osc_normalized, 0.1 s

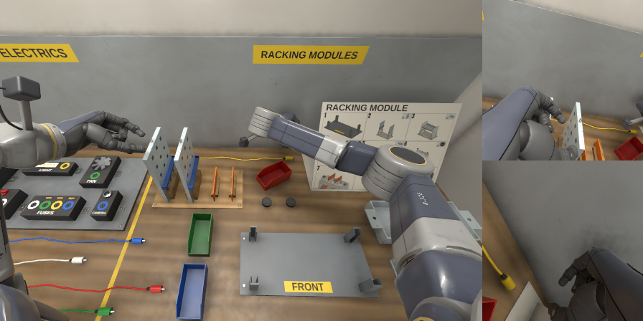R 650 -183 118, 1 -67 -75, 100 1 0, 16, tips 15 25 124, 15 68 125, 6 44 74, -10 40 67, -21 39 60. L 438 224 309, 22 -71 -66, -95 -32 2, 21, tips 15 -21 124, 15 -72 125, 6 -44 74, -10 -40 66, -21 -39 60. Base. Head 0 49. Camera 112 1 614, 66 0 -75, 0 -100 0

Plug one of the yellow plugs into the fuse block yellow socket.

[0.010, 0.005, -0.044, -0.014, 0.003, -0.001, 0.67, 0.000, 0.000, 0.000, 0.000, 0.000, 0.000, 0.000, 0.000, 0.000, 0.000, 0.000, 0.000, 0.000, 0.000, 0.000, 0.000, 0.000, 0.000, 0.000, 0.000, 0.000, 0.56, 0.000, 0.000, 0.000, 0.000, 0.000, 0.000, 0.000, 0.000, 0.000, 0.000, 0.000, 0.000, 0.000, 0.000, 0.000, 0.000, 0.000, 0.000, 0.000, 0.000]
